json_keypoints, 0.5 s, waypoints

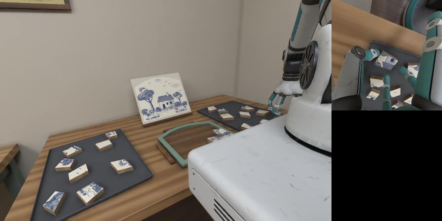R 361 -446 46, 0 0 -100, 58 82 0, 66, tips 0 -41 147, 112 -36 130, 24 33 147, -24 33 147, -111 -36 131. Base. Camera -8 317 341, 86 -38 -34, -43 -90 -9
{"arm": {"points": [361.9, -446.3, 166.4, 336.5, -481.5, 46.5, 386.3, -411.1, 46.3], "thumb": [0.0, -41.3, 147.1], "index": [112.1, -36.3, 129.7], "middle": [24.1, 33.3, 146.9], "ring": [-24.3, 33.0, 147.0], "little": [-111.1, -36.1, 130.6]}, "base": [0.0, 0.0, 0.000]}

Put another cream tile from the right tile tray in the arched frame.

{"arm": {"points": [363.7, -445.6, 147.4, 339.4, -480.6, 27.2, 388.7, -409.6, 27.6], "thumb": [0.0, -39.9, 147.1], "index": [112.4, -36.3, 129.5], "middle": [23.6, 32.4, 146.9], "ring": [-23.3, 32.0, 147.0], "little": [-112.7, -36.4, 129.1]}, "base": [-0.1, -0.2, 0.000]}
